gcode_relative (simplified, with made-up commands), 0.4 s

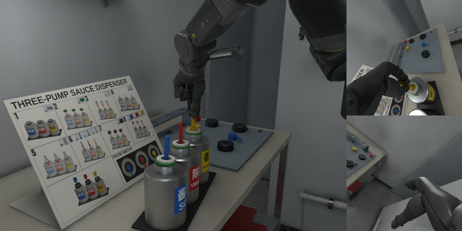R 630 -316 370, 0 0 -100, 83 56 0, 96, tips 15 -12 123, 21 106 124, 4 106 125, -13 107 122, -28 104 102. L 262 440 198, 6 -1 -100, -94 34 -6, 0, tips 15 -38 124, 24 -52 125, 6 -55 126, -10 -42 58, -22 -41 52. Base. Camera -482 796 421, 89 -36 -27, -37 -93 0

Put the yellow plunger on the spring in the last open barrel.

T1 G91 G1 X-0.6 Y0.2 Z0.3
T2 G91 G1 X1.7 Y-0.2 Z-2.1 A0.1 B0.4 C0.0 S0.1
